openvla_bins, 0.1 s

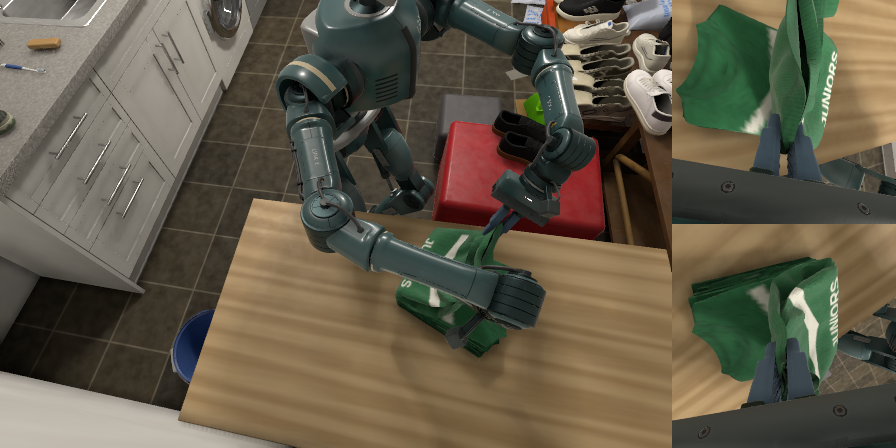R 241 135 732, -1 15 99, -84 -53 8, 8. L 318 17 796, -39 69 60, -84 -54 7, 8. Base. Camera 1738, -8 -48 -87

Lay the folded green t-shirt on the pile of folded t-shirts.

132 133 131 126 127 127 15 133 132 131 126 128 128 11 128 128 128
